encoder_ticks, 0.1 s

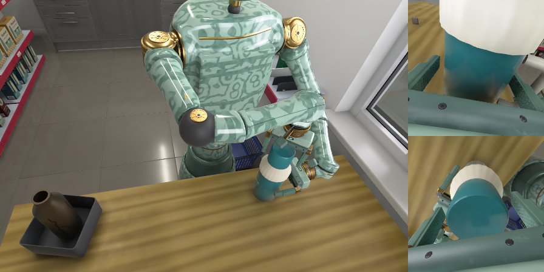R joints 89 5 -87 94 -134 115 104, 398 46 233, 0 -1 -100, -80 -61 1, 105. L joints 30 28 -45 75 145 -85 105, 399 49 90, -21 -96 -18, -98 21 0, 110. Torso joints 380. Base. Camera 716 -397 817, -61 30 -73, 39 92 5
3061,2104,1062,3119,527,3355,3226,105,2391,2364,1541,2899,3700,1082,3244,110,380,0,0,2048

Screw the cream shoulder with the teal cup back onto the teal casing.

3109,2104,1084,3125,558,3391,3213,105,2402,2410,1555,2894,3756,1030,3253,110,380,0,0,2048
